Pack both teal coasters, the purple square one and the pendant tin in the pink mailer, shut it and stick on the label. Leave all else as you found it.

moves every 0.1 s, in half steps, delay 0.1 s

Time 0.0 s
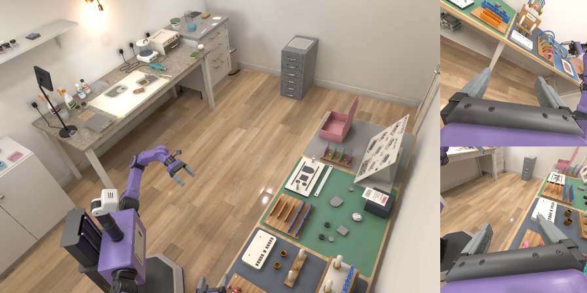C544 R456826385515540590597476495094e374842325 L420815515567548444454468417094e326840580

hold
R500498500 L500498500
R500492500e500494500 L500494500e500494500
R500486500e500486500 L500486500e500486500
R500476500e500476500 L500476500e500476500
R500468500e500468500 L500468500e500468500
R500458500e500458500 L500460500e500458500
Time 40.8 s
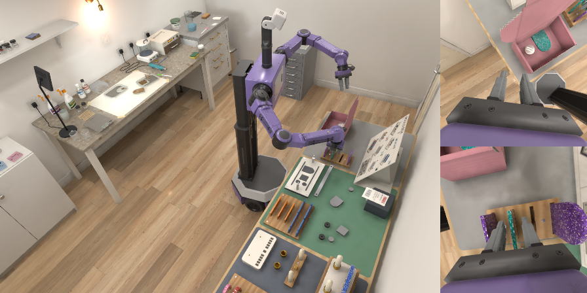C544 R641850581517595526584500445035e551782547 L680811688511589456403500475030e623751778

R498500501500500500464
hold
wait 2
R500496500
R500476500
R500448500
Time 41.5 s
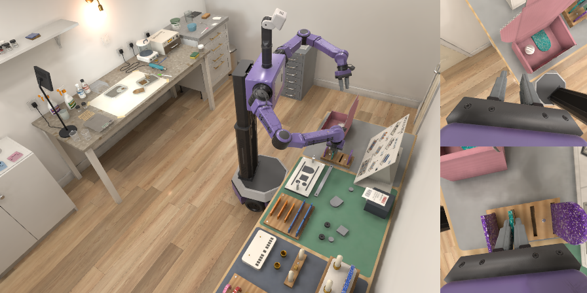C544 R640850581517595526584500445010e551782547 L680811688511589456403500475030e623751778

R500410500e493470488
R500382503e494462487
R495378519497500497500
R489394540495500494500
R484428572490500488500
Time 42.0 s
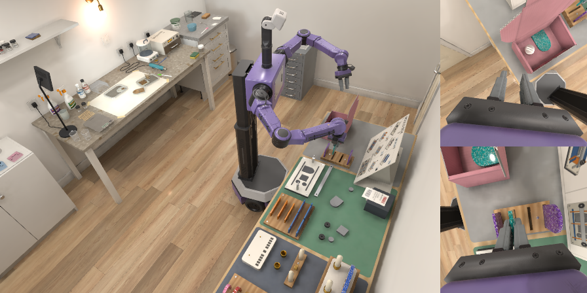C544 R640831582518595525584499445010e549775545 L680811688511589456403500475030e623752778

R484462601486500480500
R502488620484500474500
R524502627483500473500e553522527
R551508629483500473500e578528542
R569512625483500473500
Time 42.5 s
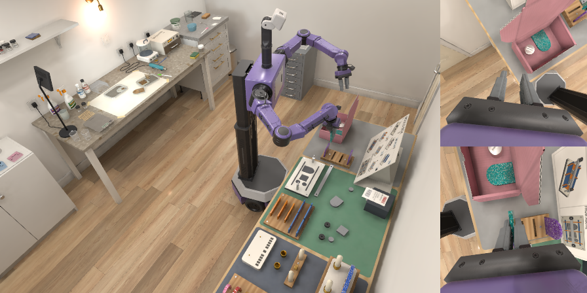C544 R640825603532594515582481446010e556776547 L680810688511589456403500475030e623751778

R580514623482500471500
R581518618483500473500
R578530604484500474500
R571550587488500479500
R561582559492500484500e546550569
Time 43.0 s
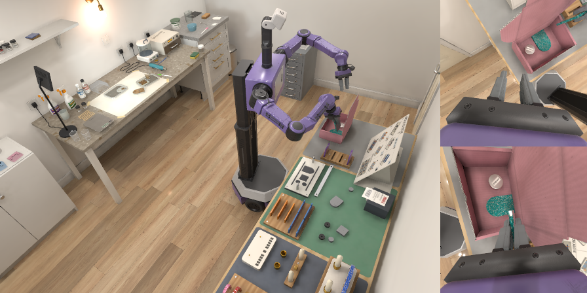C544 R654828625547588505577462449010e572779559 L680811688511589456403500475030e623751778

R551606533e524560558
R539608510e507560543
R529590497499500498510
R518558493499500498508
R508530494500500500509
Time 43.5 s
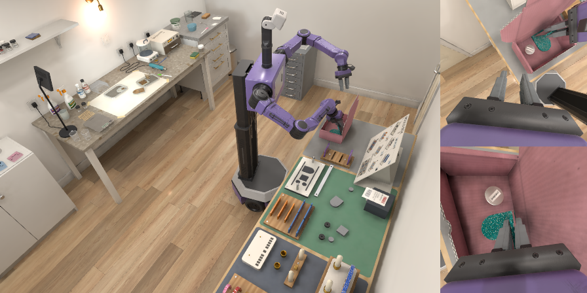C544 R665846633553585502574455451020e578788571 L680811688511589456403500475030e623751778

R502514496503500503500
R499508496506500508507
R490512500506500511500
R478518508507500512500
R472524513506500511500
